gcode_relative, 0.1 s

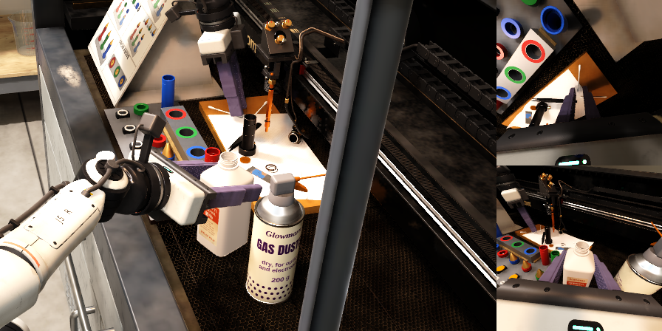R 569 63 106, 64 67 -37, 72 -69 0, 60. L 563 401 39, 28 -5 -96, 20 98 0, 18. Base. Camera 559 -793 726, 2 82 -57, 100 3 8

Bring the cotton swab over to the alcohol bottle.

T1 G91 G1 X0.0 Y0.0 Z0.0 A0.0 B0.0 C0.0 S48.0
T2 G91 G1 X0.0 Y0.3 Z-1.1 A0.0 B0.0 C0.0 S14.0
